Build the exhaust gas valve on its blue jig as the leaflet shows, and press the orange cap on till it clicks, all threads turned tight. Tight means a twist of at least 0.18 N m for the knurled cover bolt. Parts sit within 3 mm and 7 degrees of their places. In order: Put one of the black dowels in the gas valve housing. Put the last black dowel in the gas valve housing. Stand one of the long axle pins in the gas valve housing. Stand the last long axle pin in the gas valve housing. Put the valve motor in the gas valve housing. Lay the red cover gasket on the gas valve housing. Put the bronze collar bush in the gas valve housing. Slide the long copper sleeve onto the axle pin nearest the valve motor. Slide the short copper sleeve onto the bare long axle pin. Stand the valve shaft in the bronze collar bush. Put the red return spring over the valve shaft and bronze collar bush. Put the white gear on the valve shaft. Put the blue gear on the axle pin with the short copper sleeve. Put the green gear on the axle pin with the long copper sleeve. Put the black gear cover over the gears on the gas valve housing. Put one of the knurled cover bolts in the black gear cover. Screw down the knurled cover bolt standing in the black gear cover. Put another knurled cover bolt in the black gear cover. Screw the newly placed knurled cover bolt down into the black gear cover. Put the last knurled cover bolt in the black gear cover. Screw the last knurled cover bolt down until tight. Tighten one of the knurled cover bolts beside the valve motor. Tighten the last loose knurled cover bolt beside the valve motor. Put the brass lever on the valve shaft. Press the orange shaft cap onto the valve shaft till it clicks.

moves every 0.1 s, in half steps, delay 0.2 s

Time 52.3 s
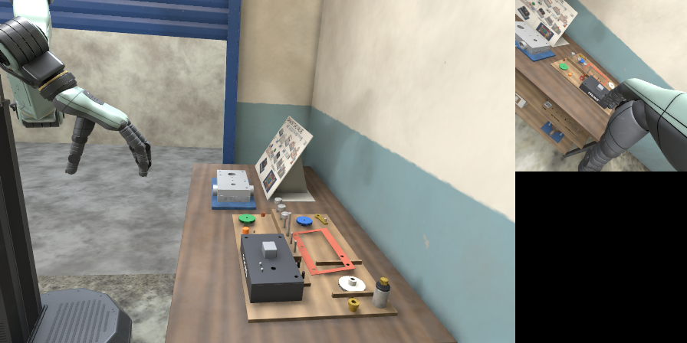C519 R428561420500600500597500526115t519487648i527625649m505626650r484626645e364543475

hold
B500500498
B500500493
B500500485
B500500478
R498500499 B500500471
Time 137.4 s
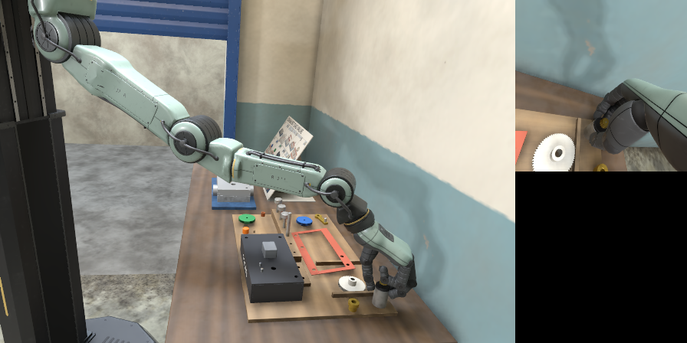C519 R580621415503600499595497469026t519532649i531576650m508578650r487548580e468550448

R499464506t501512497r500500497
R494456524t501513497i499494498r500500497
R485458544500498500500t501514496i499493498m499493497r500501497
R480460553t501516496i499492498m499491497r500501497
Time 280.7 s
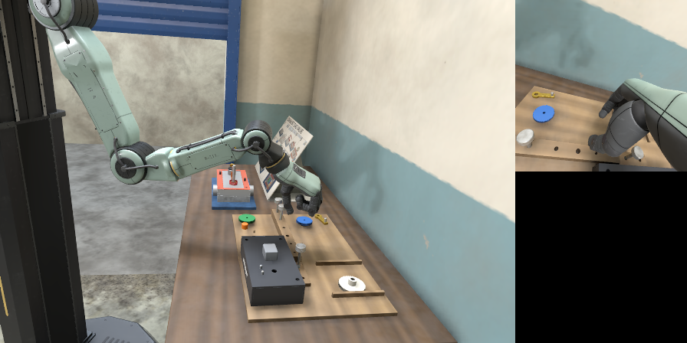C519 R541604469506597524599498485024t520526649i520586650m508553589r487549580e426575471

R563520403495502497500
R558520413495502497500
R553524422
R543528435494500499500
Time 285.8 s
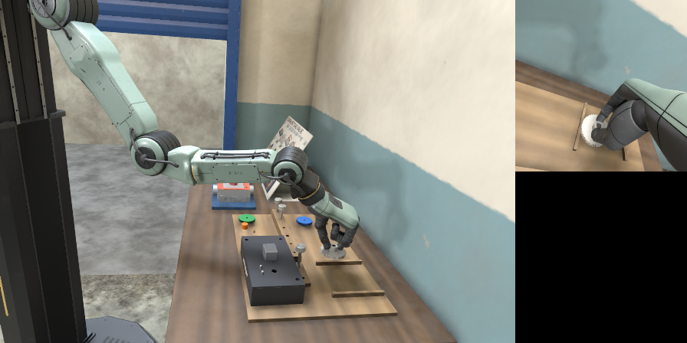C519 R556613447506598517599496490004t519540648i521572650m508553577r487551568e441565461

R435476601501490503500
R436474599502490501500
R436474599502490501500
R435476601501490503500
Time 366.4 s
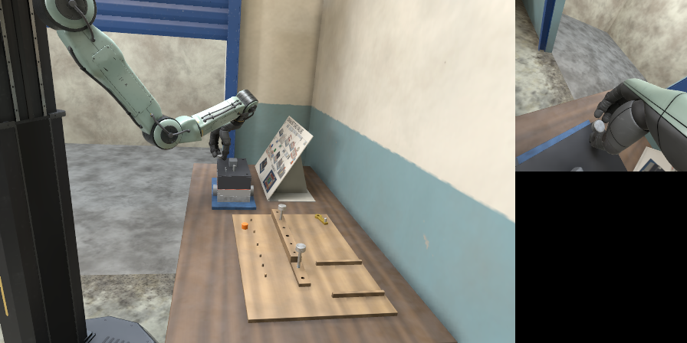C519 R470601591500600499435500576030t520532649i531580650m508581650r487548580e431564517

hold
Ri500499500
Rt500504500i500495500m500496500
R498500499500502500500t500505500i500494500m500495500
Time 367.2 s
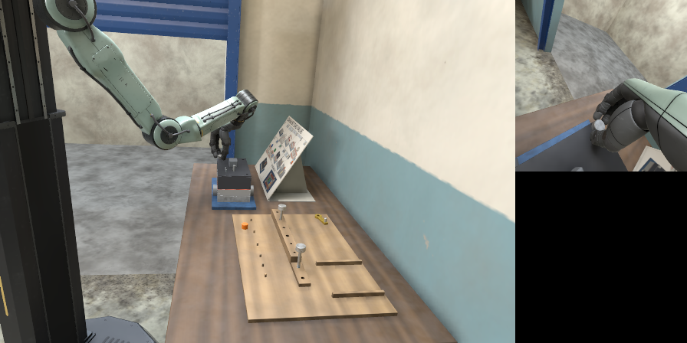C519 R470601591500600499436500577020t520536649i531574650m508576650r487548580e431564517

R500500500500504500500t500508498i499496498m499498499r500500499
R500500500500510500500t501515496i499494497m499496497r500500496
R500500500500540500500t502519495i499492497m499494497
R500500500501572498500r500500496
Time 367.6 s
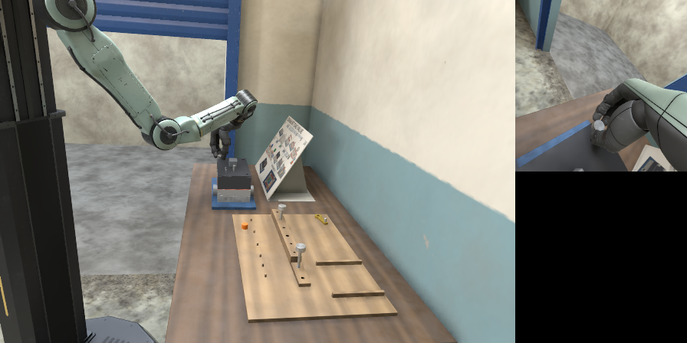C519 R470601591500600499438500578017t519536649i531571650m508573650r487549579e430564517

R500498500501584498500r500500497
R499500502501582498500i498492497m500494498r500500497
R499500502501580498500i498491497r500501497
R500500500501576498500
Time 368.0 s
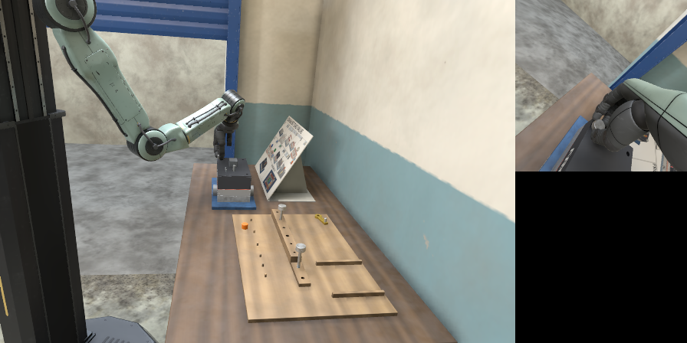C519 R470601591500600499485501599015t519538649i532571650m507573649r487549574e421571510

R500500500501574498500r500501497
R500500500501572498500
R500500500500570500500r500501497
R500500500500570500500
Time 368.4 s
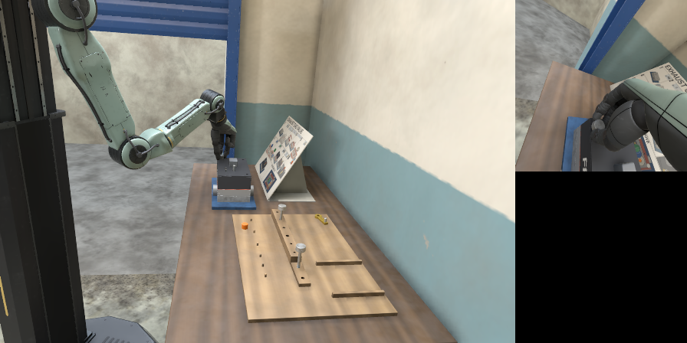C519 R470601591500600500542500591015t519538649i531571650m508573649r487550570e410577504

R500500500498570499500
R500500500498572499500r500501499
R500500500498572499500
R500500500498574499500
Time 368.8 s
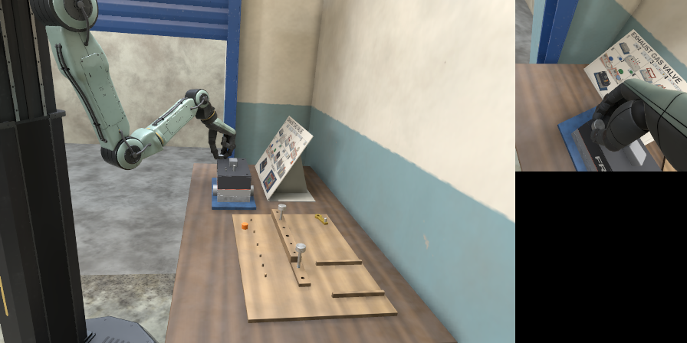C519 R470601591499600500582501557015t519538649i532572650m508573649r487551568e404578505

R500500500498576499500
R500500500498578499500
R500500500500582500500
R501500498500584500500
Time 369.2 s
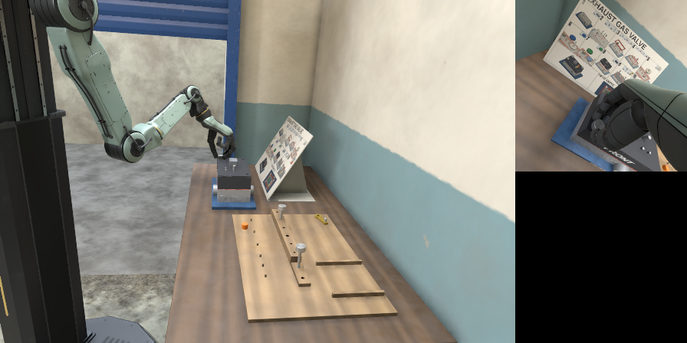C519 R470601591500600500600500503015t519538649i532572650m508573649r487552567e403575513

R501498498498558499500
hold
hold
Rt502514496i498492498m500495498
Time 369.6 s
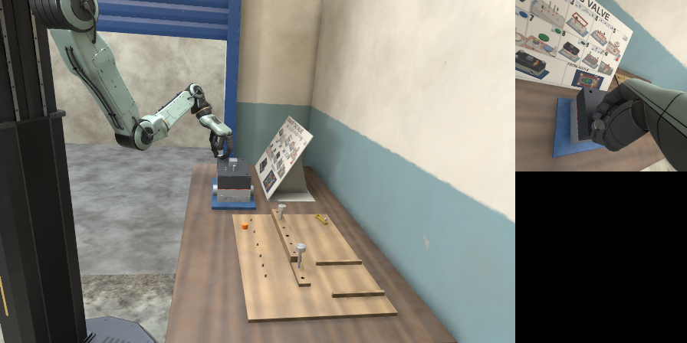C519 R470601591500600500589499455015t519538649i532571650m508573649r487552567e407569526

Rt501506498i499497499m500498499
R501500498500494500500t499500500i500500499m500501500
R499500497500486500500t500499500i500501500
R498498499502458501500i500501500m500501500
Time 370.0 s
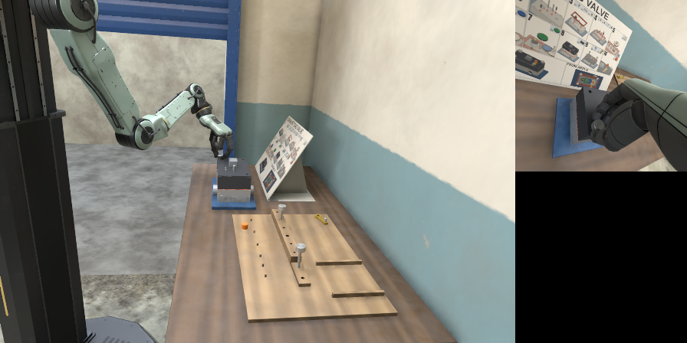C519 R470601591500600499589499455016t520537649i532572650m508573649r487552567e407569526

R500500500502430501500t500499500i500501500m500501500
R501500498500418500500t500498500i500502500m500503500
R501500498500420500500t499494500i500507500m500507500r500499502
R500500500502422501500t500495500i499507500m500505500r500499506
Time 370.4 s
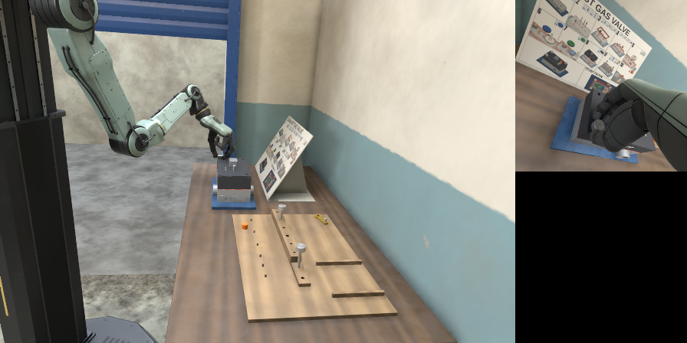C519 R470601591500600499600500491020t520535649i532574650m508575650r487552567e405573519

R500500500503424499500t500498500i499504500r500499506
R500498500503426499500r500499507
R500498500502426501500r500499506
R500500500502428501500r500499505
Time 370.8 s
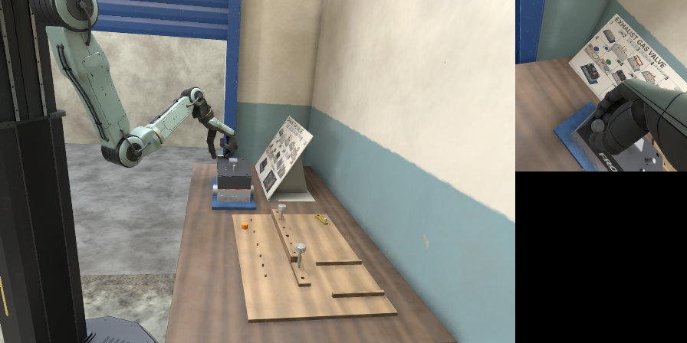C519 R470601591500600499588500548031t519531649i531581650m508580650r487550573e403577508

R500498500502430501500r500499503
R500498500502430501500
R502498501502428501500
R502500501502428501500
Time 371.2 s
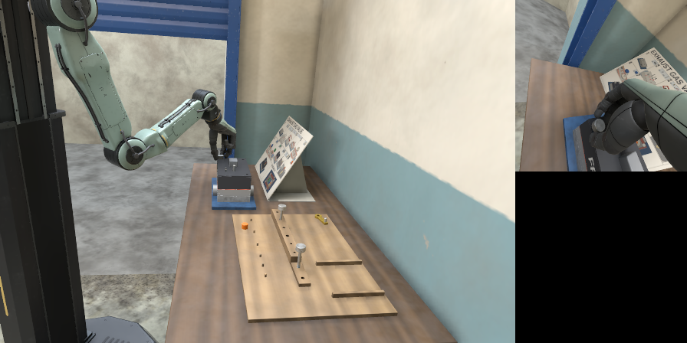C519 R470601591500600499551501586030t519531649i531581650m508580650r487549579e406578504

R502498501502426501500
R500498500501422503500
R500500500501418503500
R502498501501416503500
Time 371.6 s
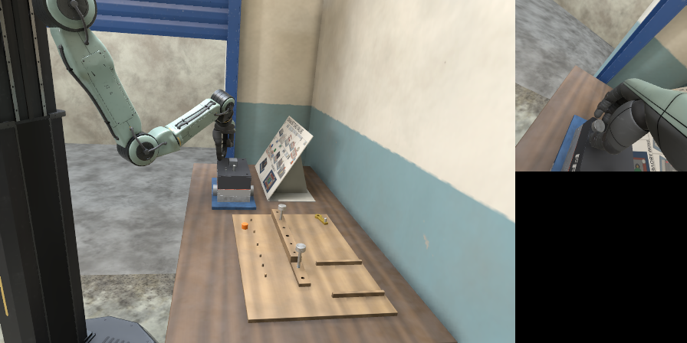C519 R470601591501600499497501600030t520531649i531581650m508580650r487548579e415575506

R502498501501414503500
R502498501501438503500
hold
R500498500500496500500
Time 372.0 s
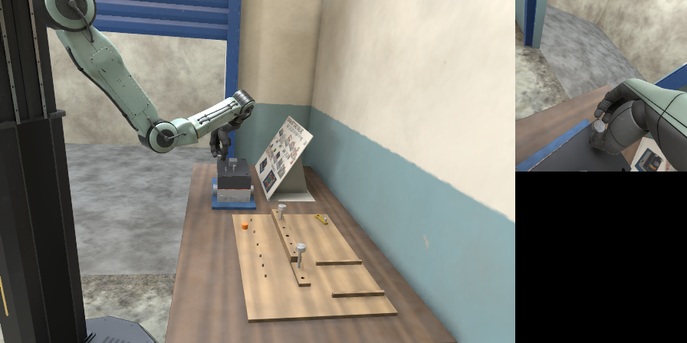C519 R470601591500600500440500580030t520531649i531581650m508580650r487548579e428566515

hold
Rt500501500i500499500
R500500500t500505500i500495500m500497500
Rt500505500i500494500m500496500
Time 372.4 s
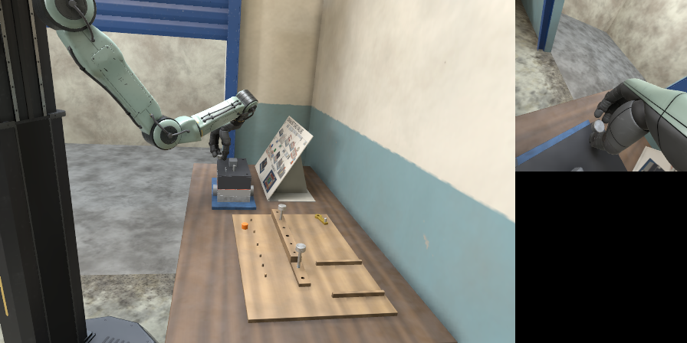C519 R470601591500600500436500577030t520531649i531580650m508580650r487548579e431564517

Rt500505500i500494500m500496500
Rt499500500i500494500m500496500
R500500500500502500500t500499500i500494500m500496501
Ri500499499m501496500
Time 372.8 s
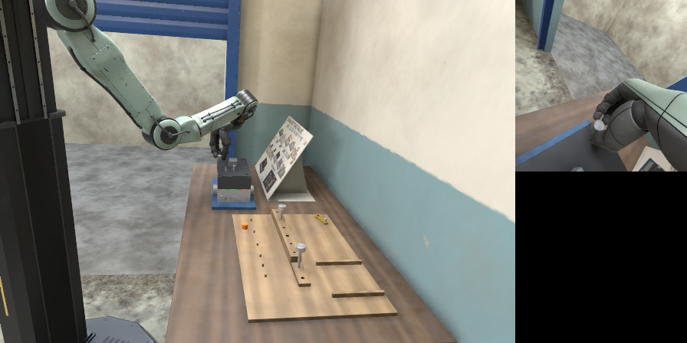C519 R470601591500600500436500577020t520535649i531574650m508576650r487548579e431564517

R500500500500504500500m501495500
R501500498500506500500t500503499i499497499m500499499
R501500498500530500500t501509498i499494499m499497498r500500499
R501500498500564500500t501513496i499492498m499495497r500500496
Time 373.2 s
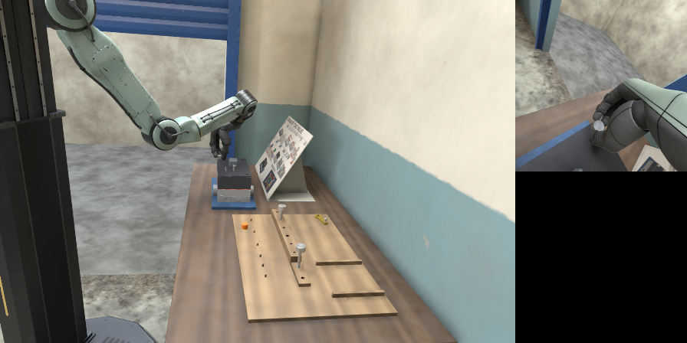C519 R470601591500600500438500578019t519534649i531572650m509572650r487548579e430564517

R498500499500580500500t502516495i499490497m500493497
R498500499501582498500t502517495i498490497m500492497r500500496
R500500500501582498500t503516496r500500497
R498500499501578498500t504516496r500500497
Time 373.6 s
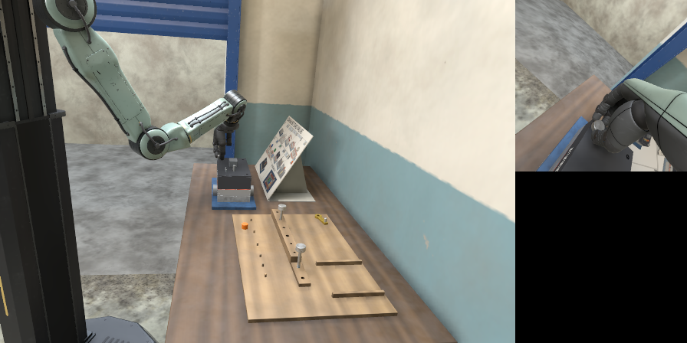C519 R470601591499600499480500598015t518537648i532570650m508572649r487548576e422571510

R498500499501574498500r500501497
R498500499500572500500
R498500499498572499500r500501497
R498500499498572499500
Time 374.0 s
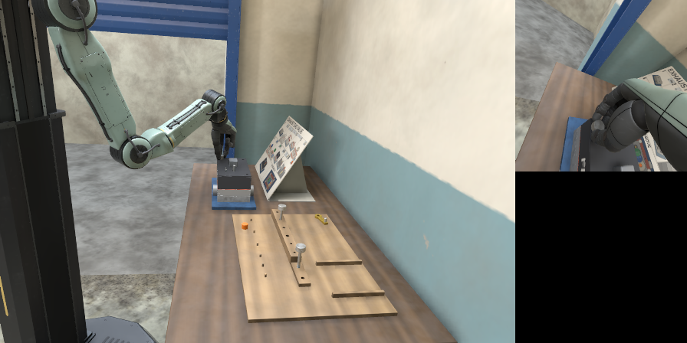C519 R470601591500600500537500593015t518537648i531570650m508572650r487549572e410577504

R498500499498572499500i498490497r500501497
R498500499498572499500
R498500499498572499500
R498500499498572499500t504515496r500501499
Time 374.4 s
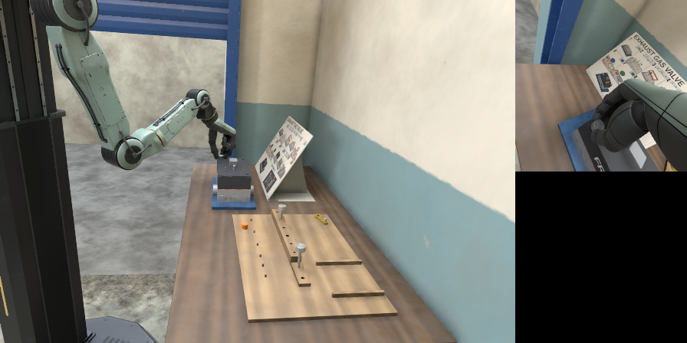C519 R470601591499600500580501560015t519537648i531571650m508572650r487550568e404578504

R498500499498574499500
R498500499498578499500
R498500499498582499500
R498500499497584501500
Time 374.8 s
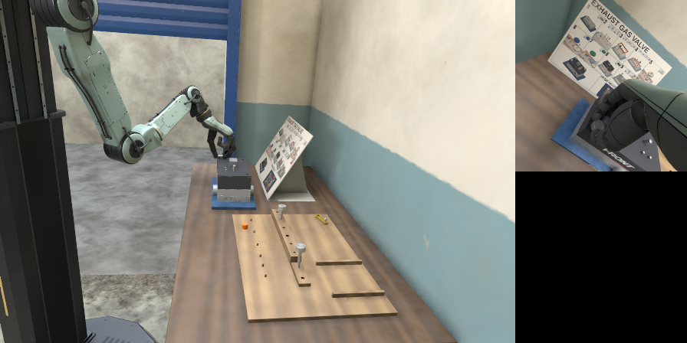C519 R471601591500600500600500508015t519537648i532571650m508572650r487551567e403576512

R498500499497564501500
R497498501497528501500
R498498499499506502500
hold
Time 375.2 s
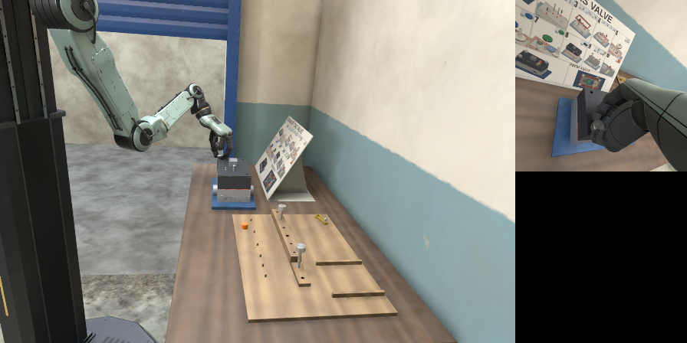C519 R471601591501600500591499458015t520537649i532571650m508572650r487551567e406570525

hold
R497500501500498500500t501507498i499495498m500497498
Rt499500500i499500500m500501500
R498500499500496500500t500499500i500501500
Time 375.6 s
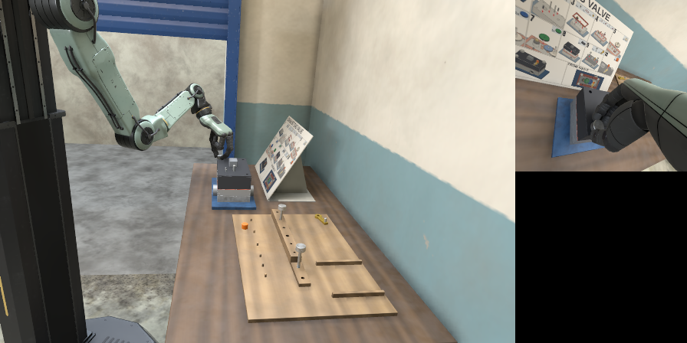C519 R471601591500600500590500457015t520537649i532571650m508571650r487551567e407569526

R500500500499492502500t500499500
R500500500499470502500t500499500i500500499m500501500
R500500500500438500500t500498500i500501500m500502500
R498500499502420501500t500495500i500505500m500506500r500499501
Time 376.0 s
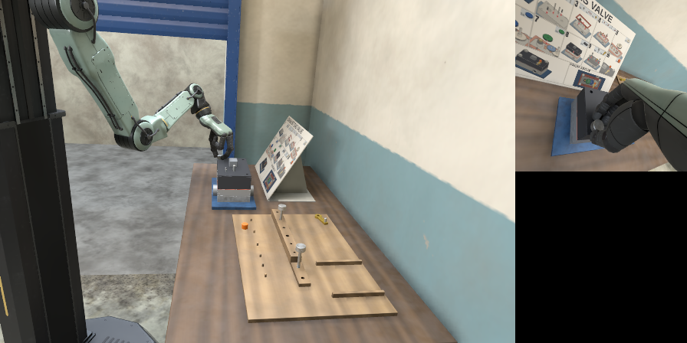C519 R470601591500600499593500462019t520535649i532573651m508573650r487551567e406569525

R498498499502418501500t500495500i500510500m500508500r500498506
R500500500503420499500t500497500i499509499
R503500499503422499500t500501500i499503499m500502500r500499507
R503500499503426499500t500501500i499499500r500499507
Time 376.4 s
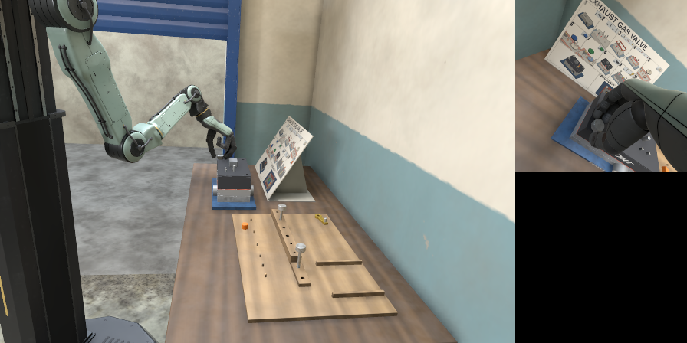C519 R470601591499600499598501519031t520530649i532580650m508580650r487550571e403575513

R501498498502430501500
R501500498502430501500
R502498501502430501500r500500501
R502500501502430501500r500500501
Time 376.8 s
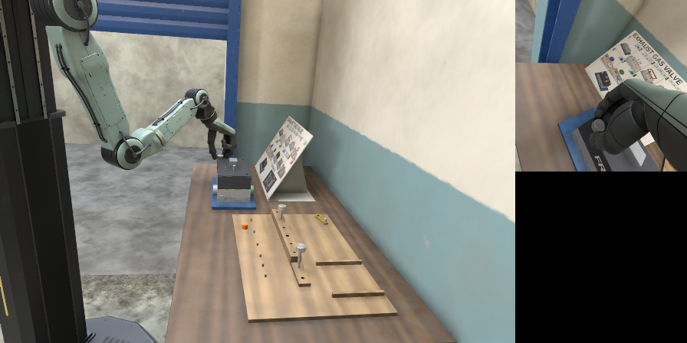C519 R470601591500600499573501568031t520531649i531581650m508581650r487548579e404578505

R502498501502428501500
R501500498502426501500
R503498499502424501500
R502498501499422502500
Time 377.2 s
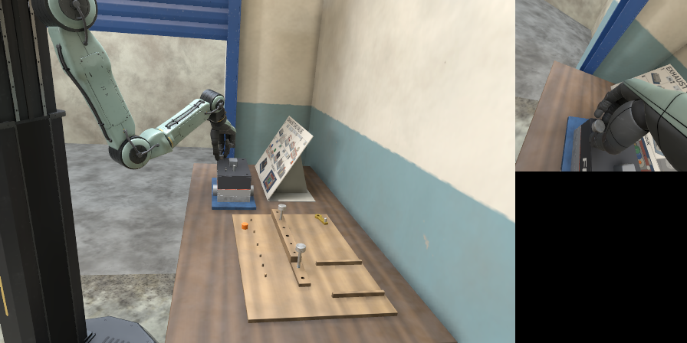C519 R470601591501600499527500596031t520531649i531581650m508581650r487548580e410577504

R502498501499422502500
R503500499499418502500
R501500498499416502500
R500498500501440503500
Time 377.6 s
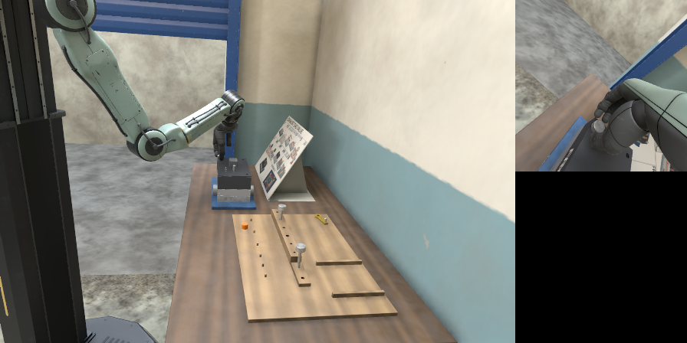C519 R470601591501600500468501595031t520531649i530581650m508581650r487548580e421571510

R500498500501476503500
hold
R501498498
Rt500501500i500499500m500499500
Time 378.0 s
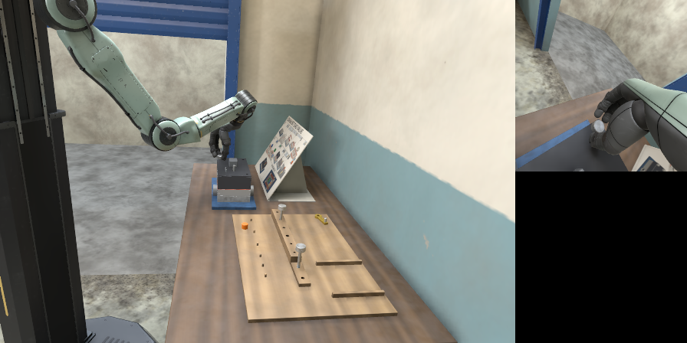C519 R470601591500600500437500578031t520531649i530581650m508581650r487548580e430565516

Rt500504500i500495500m500496500
Rt500505500i500494500m500495500
Rt500505500i500494500m500495500
R500500500498502499500t500504500i500494500m500495500
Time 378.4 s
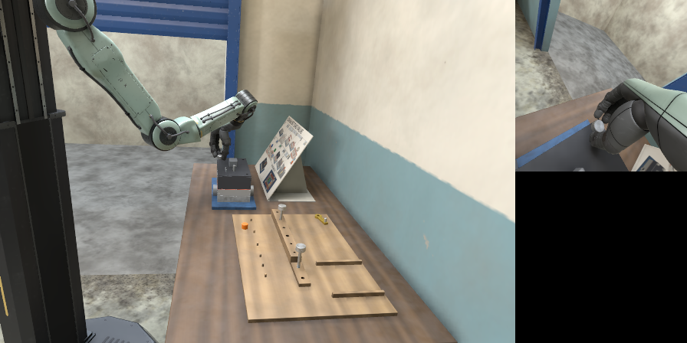C519 R470601591500600500438500578026t520534649i531578650m508579650r487548580e430565516

Rt500499500i500494500m500495500
R499500502500502500500i500499500m500495500
R500500500t500506499i500497499m500498499r500500499
R501500498500506500500t501515497i499495498m500497498r500500497
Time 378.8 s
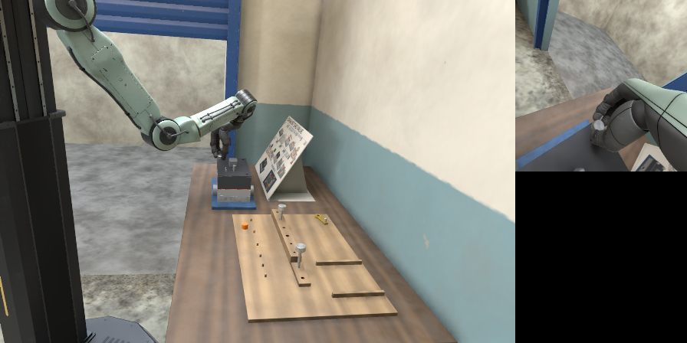C519 R470601591500600499439501579019t520535649i531572651m508573650r487548580e430564516

R501500498500530500500t501517495i499494497m500496497r500500496
R500500500500564500500t501513497i499495498r500500496
R500500500501580498500i499494498r500500497
R499498502501582498500t502514496i498492498m499494498r500500497
